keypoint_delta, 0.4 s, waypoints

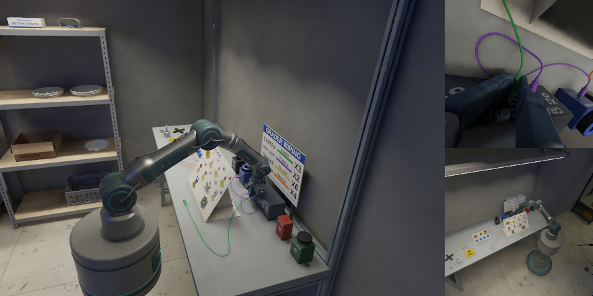R 196 903 1290, -9 94 32, -31 -33 89, 12. Base. Camera 957, 1 43 90, 100 -3 0

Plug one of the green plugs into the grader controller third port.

R500500500504504486495494513 B500500500
